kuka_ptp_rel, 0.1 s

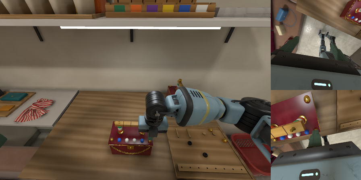R joints 92 33 -84 115 -102 93 -89, 401 -109 943, 0 0 -100, -17 -99 0, 0. L joints 133 69 -75 130 -56 112 -111, 289 301 1205, 0 0 -100, 0 -100 0, 110. Torso joints 474. Base. Head -7 37. Camera 154 -11 1408, 79 -10 -61, -12 -99 0

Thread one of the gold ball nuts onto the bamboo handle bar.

R: PTP_REL {A1 0.90, A2 0.58, A3 1.15, A4 0.31, A5 1.45, A6 1.09, A7 3.24}
R: GRIP(30.0)
L: PTP_REL {A1 -0.02, A2 -0.05, A3 -0.02, A4 -0.04, A5 -0.03, A6 -0.01, A7 0.00}
